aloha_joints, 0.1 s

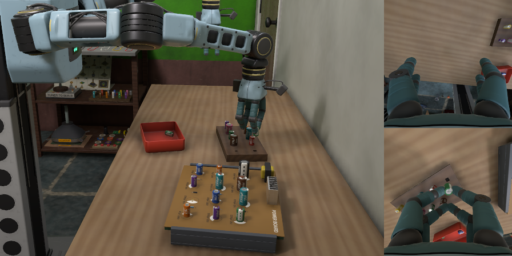R joints 98 27 -113 56 -73 78 -33, 610 -228 91, 0 0 -100, -51 -86 0, 8, tips 18 -11 129, 19 13 130, -19 5 127, -19 -5 127. L joints 108 34 -96 78 -77 97 -46, 543 178 232, 0 0 -100, 0 -100 0, 112, tips 19 66 131, 19 -66 131, -19 -66 131, -19 66 131. Torso joints 632. Base. Camera 359 -1288 480, 8 93 -35, 100 -8 2
[1.881, 0.592, -1.678, 1.354, -1.335, 1.690, -0.808, 1.00, 0.019, 0.066, 0.131, 0.019, -0.066, 0.131, -0.019, -0.066, 0.131, -0.019, 0.066, 0.131, 1.714, 0.471, -1.969, 0.985, -1.275, 1.363, -0.577, 0.07, 0.018, -0.011, 0.129, 0.019, 0.013, 0.130, -0.019, 0.005, 0.127, -0.019, -0.005, 0.127, 0.632, 0.000, 0.000, 0.000]

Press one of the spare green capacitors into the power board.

[1.881, 0.591, -1.678, 1.355, -1.335, 1.690, -0.807, 1.00, 0.019, 0.066, 0.131, 0.019, -0.066, 0.131, -0.019, -0.066, 0.131, -0.019, 0.066, 0.131, 1.817, 0.628, -1.983, 1.174, -1.291, 1.412, -0.509, 0.00, 0.018, 0.017, 0.110, 0.019, -0.031, 0.094, -0.019, -0.029, 0.097, -0.019, 0.029, 0.098, 0.632, 0.000, 0.000, 0.000]
